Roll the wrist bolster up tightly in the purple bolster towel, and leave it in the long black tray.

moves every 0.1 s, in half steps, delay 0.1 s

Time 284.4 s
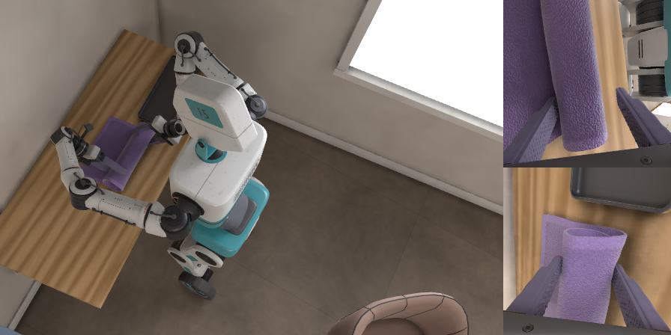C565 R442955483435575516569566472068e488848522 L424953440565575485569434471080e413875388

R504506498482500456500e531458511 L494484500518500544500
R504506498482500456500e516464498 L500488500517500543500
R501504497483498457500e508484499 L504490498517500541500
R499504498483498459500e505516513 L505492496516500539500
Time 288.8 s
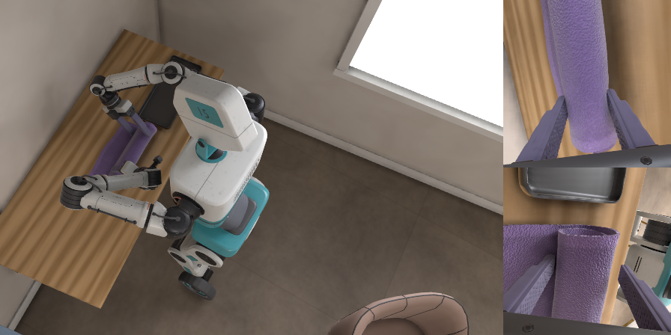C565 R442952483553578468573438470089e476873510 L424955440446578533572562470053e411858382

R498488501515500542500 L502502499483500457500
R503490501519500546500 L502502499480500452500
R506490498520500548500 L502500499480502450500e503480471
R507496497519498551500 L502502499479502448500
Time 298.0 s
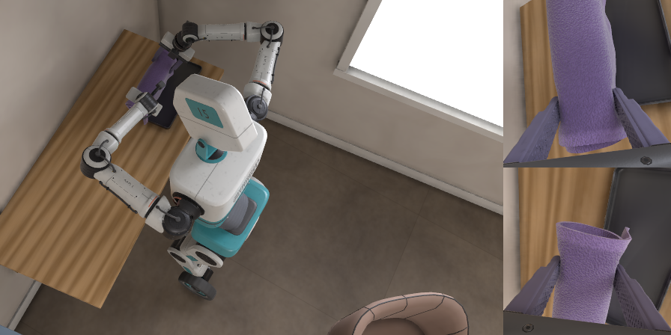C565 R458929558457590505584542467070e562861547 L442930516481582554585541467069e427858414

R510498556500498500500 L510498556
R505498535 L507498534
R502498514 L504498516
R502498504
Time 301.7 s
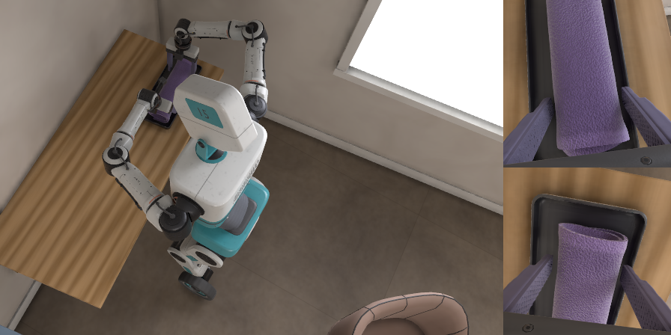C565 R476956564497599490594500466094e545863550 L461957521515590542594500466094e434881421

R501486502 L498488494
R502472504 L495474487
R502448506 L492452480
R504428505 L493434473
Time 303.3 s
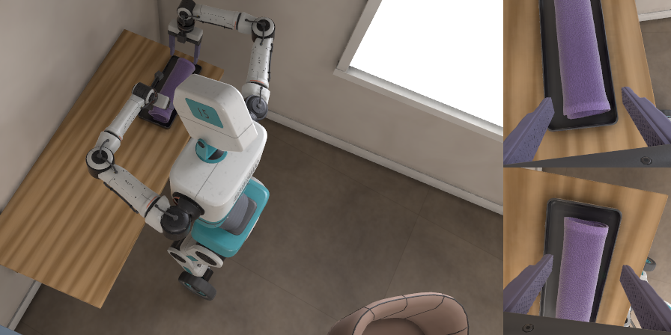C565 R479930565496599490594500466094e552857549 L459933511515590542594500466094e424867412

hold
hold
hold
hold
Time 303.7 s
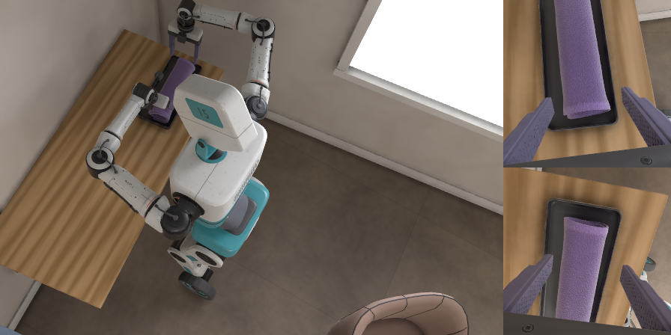C565 R479930565496599490594500466094e552857549 L459933511515590542594500466094e424867412

done
